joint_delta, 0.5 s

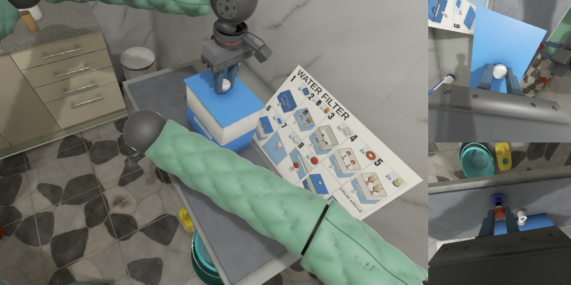R joints 98 23 -100 123 -109 87 -71, 621 62 56, 37 -5 -93, 13 99 0, 22. L joints 103 35 -90 99 101 -96 -33, 781 92 217, 0 0 -100, -99 13 0, 27. Torso joints 443. Camera 410 -225 664, 42 38 -82, 72 -69 5

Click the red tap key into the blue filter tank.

R520459531404543503438478 L495501497502495505492473
